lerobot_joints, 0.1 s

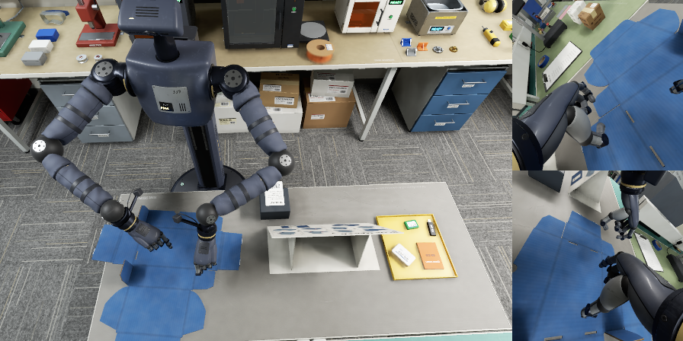R joints 73 33 -97 89 86 -38 -16, 535 -37 80, -1 0 -100, 35 94 0, 65, tips 15 -8 124, 15 101 125, 6 44 74, -10 40 66, -22 39 60. L joints 57 37 -74 92 38 -65 56, 595 147 75, -8 -2 -100, -99 7 8, 30, tips 16 -16 107, 16 -78 107, 6 -44 75, -10 -40 66, -21 -39 59. Torso joints 749. Base. Camera 934 361 1186, -56 -4 -83, -7 100 0
{"right_j1.pos": 73.2, "right_j2.pos": 32.8, "right_j3.pos": -96.8, "right_j4.pos": 89.2, "right_j5.pos": 86.1, "right_j6.pos": -38.2, "right_j7.pos": -16.4, "right_grip.pos": 68, "right_thumb_x.pos": 14.9, "right_thumb_y.pos": -7.6, "right_thumb_z.pos": 124.1, "right_index_x.pos": 15.2, "right_index_y.pos": 101.2, "right_index_z.pos": 124.9, "right_middle_x.pos": 6.1, "right_middle_y.pos": 43.7, "right_middle_z.pos": 74.1, "right_ring_x.pos": -9.9, "right_ring_y.pos": 40.0, "right_ring_z.pos": 65.8, "right_little_x.pos": -21.7, "right_little_y.pos": 39.3, "right_little_z.pos": 59.7, "left_j1.pos": 57.2, "left_j2.pos": 36.6, "left_j3.pos": -74.0, "left_j4.pos": 92.4, "left_j5.pos": 38.2, "left_j6.pos": -65.4, "left_j7.pos": 55.8, "left_grip.pos": 31, "left_thumb_x.pos": 15.6, "left_thumb_y.pos": -16.1, "left_thumb_z.pos": 106.8, "left_index_x.pos": 16.0, "left_index_y.pos": -77.6, "left_index_z.pos": 107.4, "left_middle_x.pos": 6.1, "left_middle_y.pos": -43.6, "left_middle_z.pos": 74.7, "left_ring_x.pos": -10.0, "left_ring_y.pos": -40.1, "left_ring_z.pos": 66.4, "left_little_x.pos": -21.4, "left_little_y.pos": -38.9, "left_little_z.pos": 59.3, "t1.pos": 749.5, "forward.pos": 0.0, "left.pos": 0.0, "turn_left.pos": 0.0}

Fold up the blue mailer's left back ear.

{"right_j1.pos": 69.5, "right_j2.pos": 31.0, "right_j3.pos": -97.6, "right_j4.pos": 85.1, "right_j5.pos": 85.6, "right_j6.pos": -34.9, "right_j7.pos": -19.3, "right_grip.pos": 68, "right_thumb_x.pos": 14.7, "right_thumb_y.pos": -7.6, "right_thumb_z.pos": 124.0, "right_index_x.pos": 15.2, "right_index_y.pos": 101.2, "right_index_z.pos": 124.9, "right_middle_x.pos": 6.1, "right_middle_y.pos": 43.7, "right_middle_z.pos": 74.2, "right_ring_x.pos": -9.9, "right_ring_y.pos": 40.0, "right_ring_z.pos": 66.2, "right_little_x.pos": -21.5, "right_little_y.pos": 39.3, "right_little_z.pos": 59.8, "left_j1.pos": 57.0, "left_j2.pos": 35.6, "left_j3.pos": -72.5, "left_j4.pos": 90.3, "left_j5.pos": 35.8, "left_j6.pos": -70.6, "left_j7.pos": 63.1, "left_grip.pos": 30, "left_thumb_x.pos": 15.2, "left_thumb_y.pos": -16.2, "left_thumb_z.pos": 107.2, "left_index_x.pos": 15.9, "left_index_y.pos": -77.3, "left_index_z.pos": 107.1, "left_middle_x.pos": 6.1, "left_middle_y.pos": -43.6, "left_middle_z.pos": 75.0, "left_ring_x.pos": -10.1, "left_ring_y.pos": -40.2, "left_ring_z.pos": 65.9, "left_little_x.pos": -20.9, "left_little_y.pos": -38.9, "left_little_z.pos": 58.7, "t1.pos": 748.8, "forward.pos": 0.1, "left.pos": 0.0, "turn_left.pos": 0.0}
